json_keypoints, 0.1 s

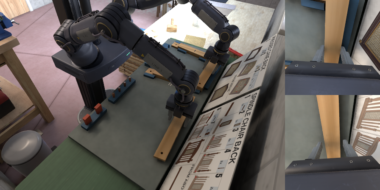R 629 -200 59, 0 0 -100, 100 8 0, 60. L 625 197 61, -15 0 -99, 99 0 -15, 46. Base. Camera 752 -663 719, -37 56 -74, 84 54 0
{"right": {"points": [629.4, -199.3, 179.1, 589.1, -202.6, 59.3, 669.0, -196.6, 59.0]}, "left": {"points": [643.5, 196.8, 179.8, 657.3, 197.0, 56.1, 592.6, 197.1, 66.3]}, "base": [0.0, 0.0, 0.000]}

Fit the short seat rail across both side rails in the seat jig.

{"right": {"points": [628.9, -200.4, 173.2, 588.5, -203.7, 53.4, 668.5, -197.6, 53.1]}, "left": {"points": [646.0, 196.6, 179.2, 657.2, 197.0, 56.5, 602.0, 197.1, 64.1]}, "base": [0.0, -0.1, 0.000]}
